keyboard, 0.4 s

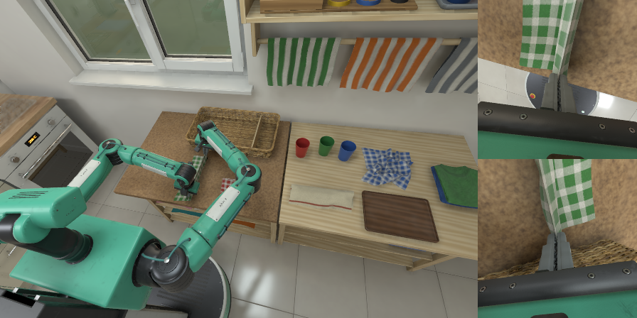R -299 971 771, -25 96 6, -94 -26 24, 2. L -367 971 511, -26 96 6, 93 27 -24, 2. Base. Camera 1038, -9 80 59, 99 11 0

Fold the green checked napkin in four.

R> d34 f29 s8 i1 j4 L> d32 f28 s8 i1 j4
